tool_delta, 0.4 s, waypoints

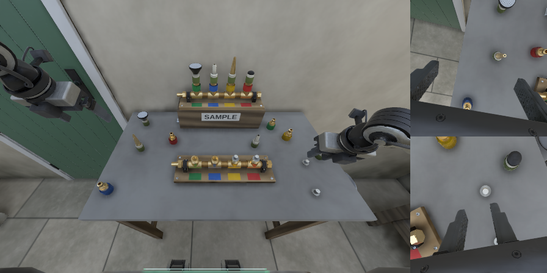R 372 393 260, 7 94 32, 98 0 -22, 34. L -340 272 308, 0 94 34, 100 0 -1, 110. Base. Head 0 49. Camera 494, 0 75 66, 100 0 0

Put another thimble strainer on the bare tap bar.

R502514537499500503500 L500500500 E500500
